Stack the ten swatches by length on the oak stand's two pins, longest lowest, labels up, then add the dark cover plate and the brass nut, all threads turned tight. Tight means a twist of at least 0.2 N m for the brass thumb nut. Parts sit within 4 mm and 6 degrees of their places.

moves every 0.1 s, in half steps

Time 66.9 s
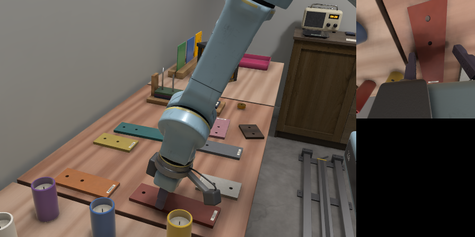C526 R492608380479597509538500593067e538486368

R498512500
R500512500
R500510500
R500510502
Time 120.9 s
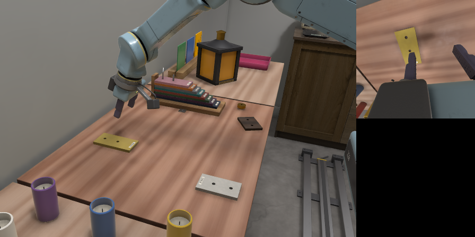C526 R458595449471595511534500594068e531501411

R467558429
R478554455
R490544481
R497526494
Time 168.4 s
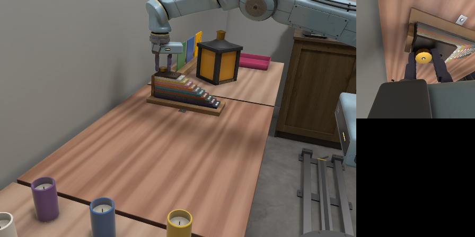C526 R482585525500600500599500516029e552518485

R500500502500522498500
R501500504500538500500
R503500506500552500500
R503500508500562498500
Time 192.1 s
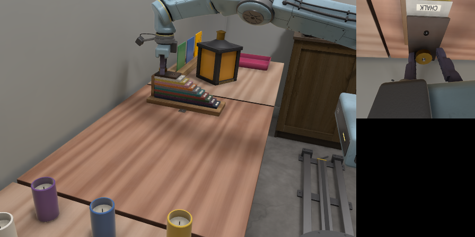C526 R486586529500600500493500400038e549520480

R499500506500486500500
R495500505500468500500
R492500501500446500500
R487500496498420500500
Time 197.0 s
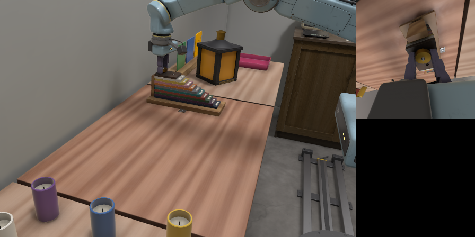C526 R484586523500600500556500583027e553513485

R494502509498610498500
R496502511500608498500
R498504511500608498500
R500504510500606498500
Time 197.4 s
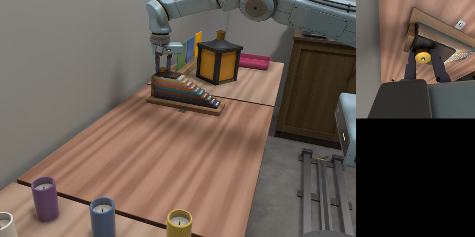C526 R482585525500600500599500516027e551519485

R502504512500606498500
R504504511500608498500
R508504511500608498500
R510504508500606498500
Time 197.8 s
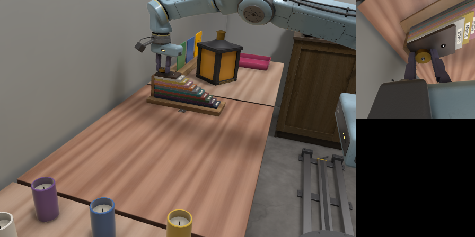C526 R483585528500600500580500440027e551521484

R511504506498608498500
R511504504498608498500
R511504502500590498500
R508504501500568498500
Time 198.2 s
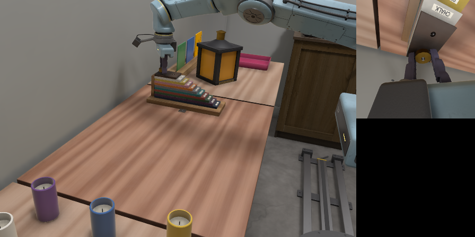C526 R485585529500600500516500401027e550520481

R506504499500544498500
R504504499500528500500e494504491
hold
hold
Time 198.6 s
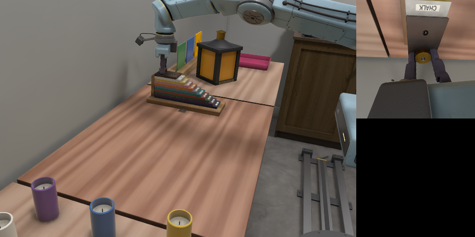C526 R486585529500600500493500400027e549520480

R500500500500500500500
hold
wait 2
R500500500500498500511
R500502500
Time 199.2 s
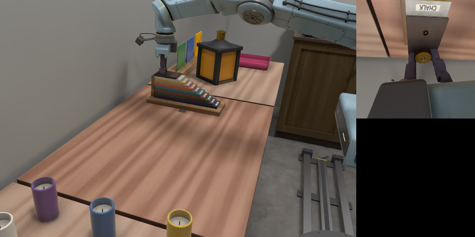C526 R486585529500600500493500400032e549520479

R500502502500500500500
hold
R500502500
R500502502500496500500
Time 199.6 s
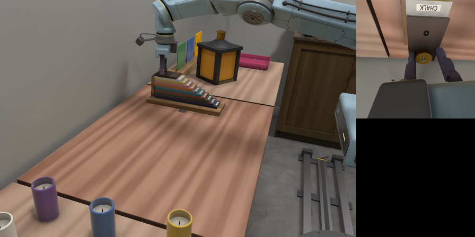C526 R486586529500600500493500400038e549521480

R499500506500492500500
R497500507500476500500
R492500503500458500500
R487500498500430500500
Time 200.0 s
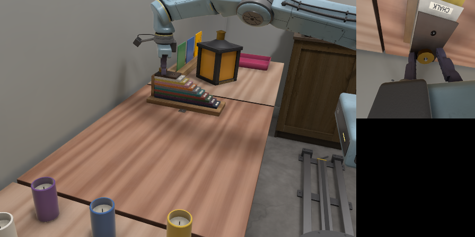C526 R485586530500600500518500402038e550522482

R485500495498404500500
R486500492498394500500
R488500492500394502500
R490500488500392502500
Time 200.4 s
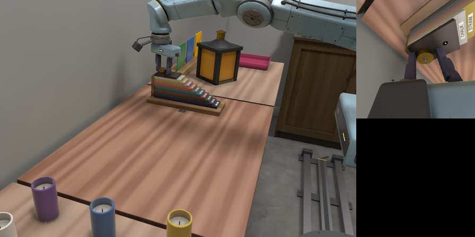C526 R482586528500600500582500443038e551523486

R491498485500392500500
R495498485500392500500
R497500482500394502500
R501500482500394502500
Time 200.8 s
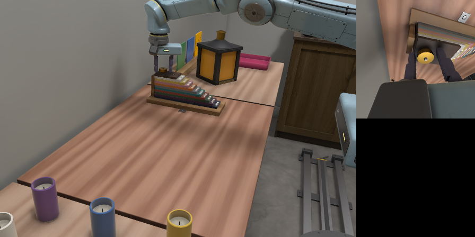C526 R481586525500600500599500511038e551521486

R505500483500394500500
R507498484500392500500
R512500488500394502500
R514500489500392502500
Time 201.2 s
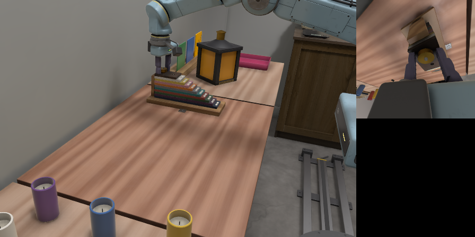C526 R483586522500600500552500585038e552514485

R515498493500390500500
R516500497500388500500e511474506
R518500499500388502500
R518498501500388502500
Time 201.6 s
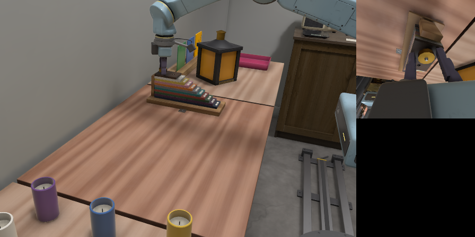C526 R487586521500600500471500596038e555508487

R516498507500390502500
R514500510500392500500
R510500512500392500500
R509500515500398502500
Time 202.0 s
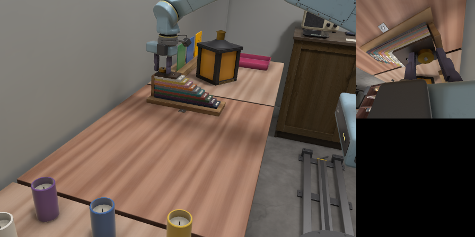C526 R490586523500600500411500545038e558505493

R503500514500416502500
R498498511500436500500
R497500505500466500500
hold
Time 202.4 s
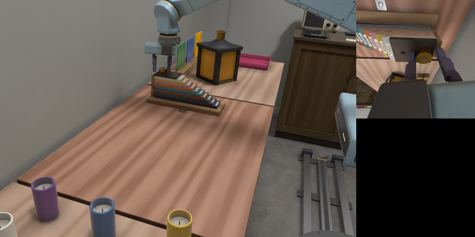C526 R490586525500600500400500507038e560506496

R500500500
hold
R500500500500500500483
R498500500
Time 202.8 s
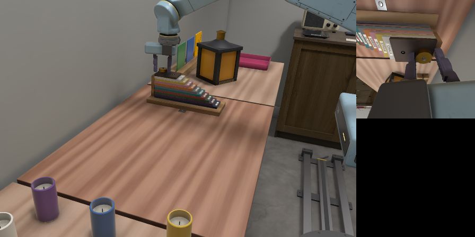C526 R490586525500600500400500507031e560506496

hold
hold
hold
hold
R500500500500504500490
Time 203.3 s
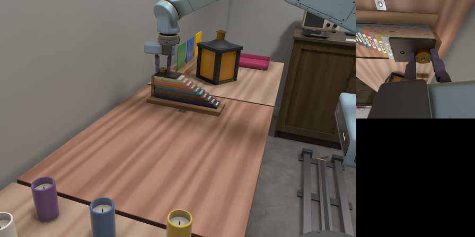C526 R489586525500600500400500507027e560506496

R499500496500524500500
R499500494500548500500
R496502491500576498500
R494502489500596498500
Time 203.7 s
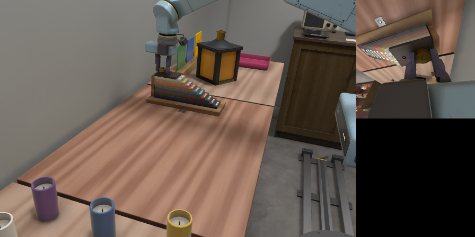C526 R489586524500600500413500549027e559506494

R492502489500608498500
R490502492500610498500
R489502494500610498500
R487502496500612498500
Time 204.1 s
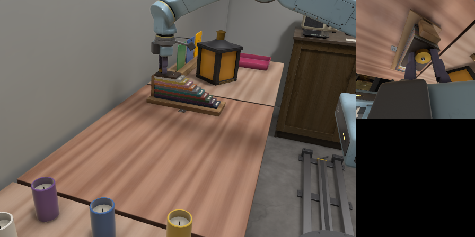C526 R486586522500600501477499597027e556508489

R487502498498614498500
R488502500498610498500
R490502502498584498500
R494502501498556498500
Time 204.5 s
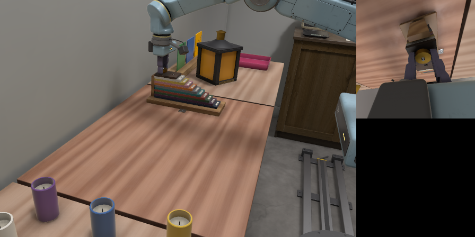C526 R484586523500600500544500590027e553512486

R504500499500474500500
hold
R502500500
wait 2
R500500500500506500500
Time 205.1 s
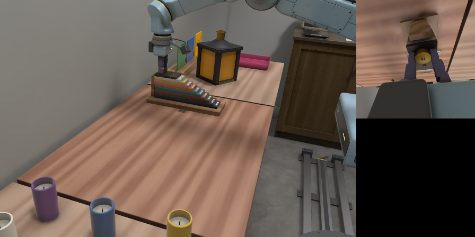C526 R484586522500600500531500595027e554512486

R498500500500512500500
R498500500500510500500
hold
hold
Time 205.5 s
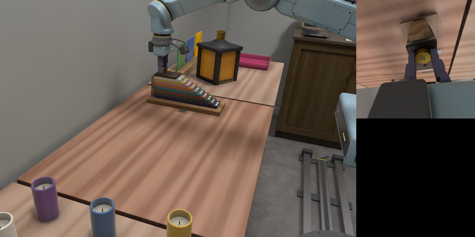C526 R484586523500600500535500594027e553512486

R500500500500502500516
hold
hold
hold
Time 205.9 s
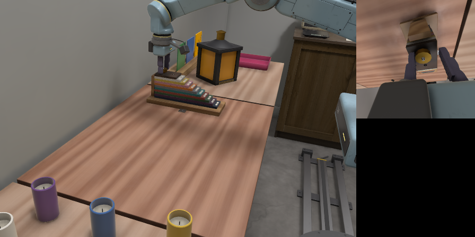C526 R484586522500600500536500593043e553512486

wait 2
R500500498
R497500494
R497490494
R499472496
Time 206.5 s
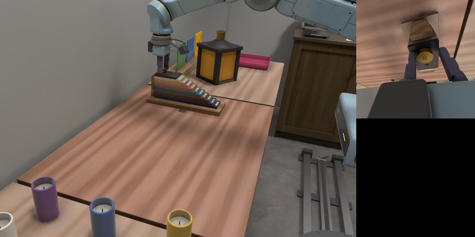C526 R484585522500600500536500593043e553512486

R508450497
R521430492
R542426484
R561440477
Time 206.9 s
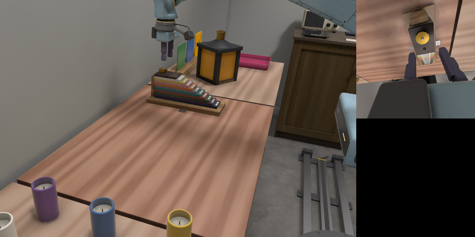C526 R487574520500600500536500593043e557498483

R565456476
R553470480
R532484488
R513494495
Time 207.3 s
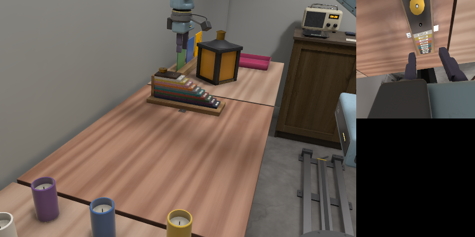C526 R500565516500600500536500593043e565483478

hold
R500500500
hold
hold
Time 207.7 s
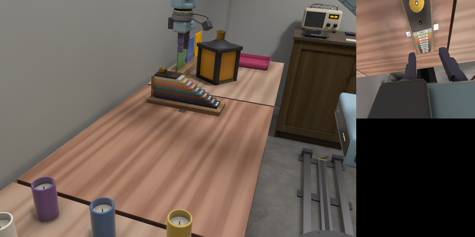C526 R500565515500600500536500593043e565482478

hold
hold
hold
hold
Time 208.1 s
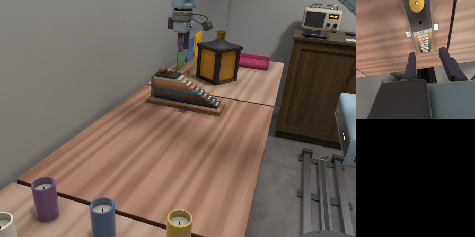C526 R500565515500600500536500593043e565483478

done
